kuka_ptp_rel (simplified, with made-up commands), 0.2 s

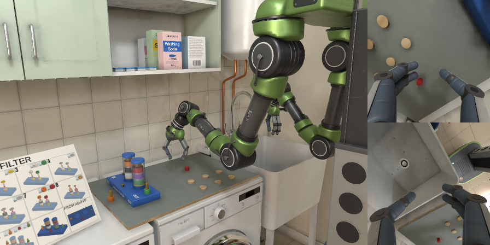R joints 7 1 137 -14 -99 -165, 444 -295 190, 0 0 -100, -87 49 0, 52, tips 0 -35 145, 12 34 147, -12 34 146. L joints -5 18 100 -26 -88 -142, 606 223 120, -2 -1 -100, 77 64 -2, 42, tips 0 30 145, 12 -29 147, -12 -29 146. Torso joints 671. Base. Camera -408 932 546, 78 -59 -21, -60 -80 -3

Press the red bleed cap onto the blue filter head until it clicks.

R: GRIP(53.1)
L: PTP_REL {A1 -3.63, A2 1.82, A3 -6.18, A4 -0.61, A5 4.05, A6 1.99}
L: GRIP(42.2)
